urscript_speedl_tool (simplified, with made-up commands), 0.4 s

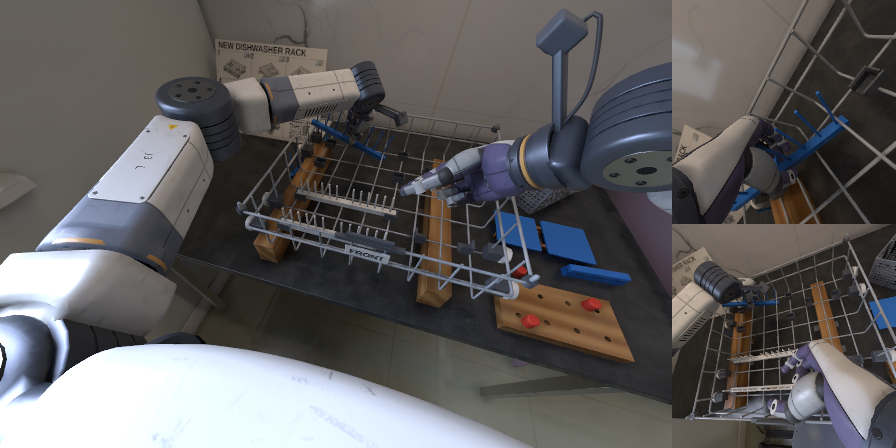R 121 249 270, -82 57 9, 43 50 75, 27, tips 16 18 125, 15 76 126, 7 43 74, -10 40 66, -21 39 60. L 57 396 640, -30 94 13, -41 -1 -91, 26, tips 15 -27 124, 21 -68 126, 4 -68 125, -13 -68 121, -28 -70 109. Base. Camera 508, 0 79 62, 100 0 0

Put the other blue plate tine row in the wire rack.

right: speedl(in_tool([0.000, 0.000, 0.000, 0.00, 0.00, 0.00]), a=5)
right: rq_move(183)
right: set_thumb([0.000, 0.000, 0.000])
right: set_index([0.000, 0.000, 0.000])
right: set_middle([0.000, 0.000, 0.000])
right: set_ring([0.000, 0.000, 0.000])
right: set_little([0.000, 0.000, 0.000])
left: speedl(in_tool([-0.001, 0.000, 0.013, 0.00, 0.00, 0.00]), a=5)
left: rq_move(186)
left: set_thumb([0.000, 0.000, 0.000])
left: set_index([0.000, 0.000, 0.000])
left: set_middle([0.000, 0.000, 0.000])
left: set_ring([0.000, 0.000, 0.000])
left: set_little([0.000, 0.000, 0.000])
set_base([0.000, 0.000, 0.000])
